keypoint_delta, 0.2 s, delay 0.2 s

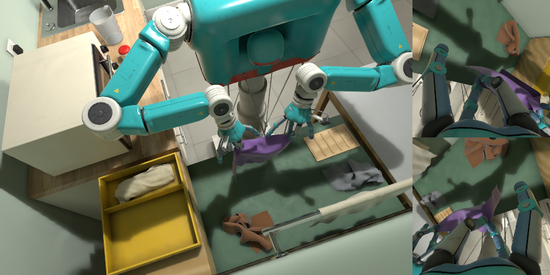R 6 739 346, 23 95 -20, -51 29 81, 0, tips 0 7 120, 75 0 121, 0 20 120, -75 0 121. L 184 782 399, -19 90 -40, 7 -40 -92, 0, tips 0 4 124, 75 0 122, 0 -4 127, -75 0 122. Base. Camera 1773, -12 88 46, 99 14 0

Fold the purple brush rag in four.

R491520506501496490498498487t500513490i501500500m500480490r499500500 L486487490519509511525508512t500479485i500500500m500534476r500500500 B500500500
